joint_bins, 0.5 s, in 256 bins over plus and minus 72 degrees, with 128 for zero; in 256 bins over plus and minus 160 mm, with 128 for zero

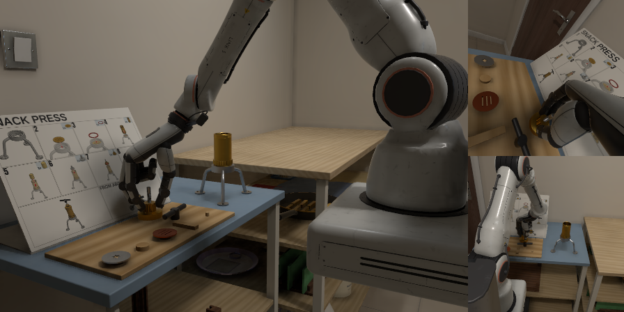R joints 15 32 107 51 40 -117, 647 -34 51, 0 -1 -100, 75 66 -1, 22, tips 22 46 176, 34 88 179, 9 89 178, -14 57 90, -30 56 80. Torso joints 508. Base. Camera 14 710 324, 47 -87 -17, -88 -47 0

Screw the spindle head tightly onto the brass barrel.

135 119 121 103 150 133 12 128 130 127 128 125 127 128 126 127 128 129 123 128 129 125 128 128 128 128
